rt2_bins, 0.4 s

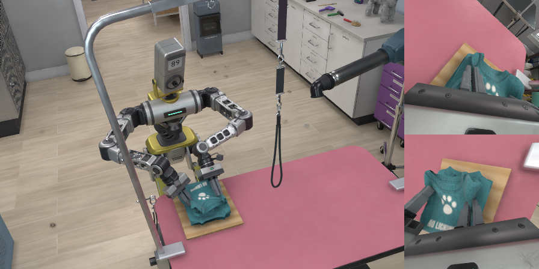R 611 -110 992, 33 40 -86, 43 -87 -24, 6. L 616 21 994, 76 7 -65, 28 -93 23, 5. Base. Camera 1815 -410 2189, -78 25 -57, 35 93 -8

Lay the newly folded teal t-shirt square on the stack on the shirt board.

0 135 129 116 129 142 128 241 134 129 115 128 142 128 255 128 128 128
